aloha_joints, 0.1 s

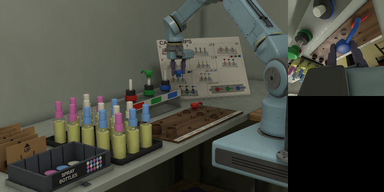R joints 21 45 8 78 -25 67 -5, 643 -175 953, 0 0 -100, -43 -90 0, 32. Torso joints 516. Base. Camera -595 1309 1298, 67 -71 -22, -73 -69 -2
[0.365, 0.790, 0.131, 1.353, -0.436, 1.174, -0.087, 0.44, 0.516, 0.000, 0.000, 0.000]

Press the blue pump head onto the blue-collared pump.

[0.353, 0.870, 0.165, 1.104, -0.533, 1.385, -0.341, 0.31, 0.516, 0.000, 0.000, 0.000]
